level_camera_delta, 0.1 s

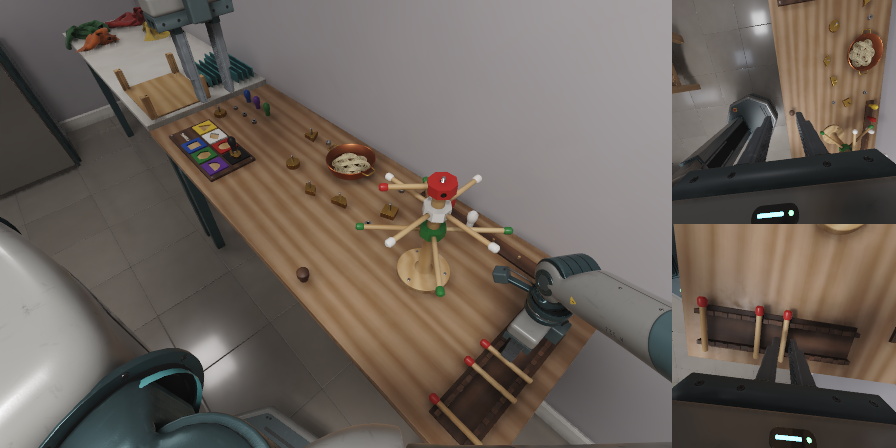R 326 726 299, -1 100 0, 76 1 65, 18. L -240 304 628, 0 100 0, 76 0 65, 44. Base. Camera 803, -4 74 67, 100 5 0

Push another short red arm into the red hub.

R502516498500500500500 L500500500500500500500 B500500500
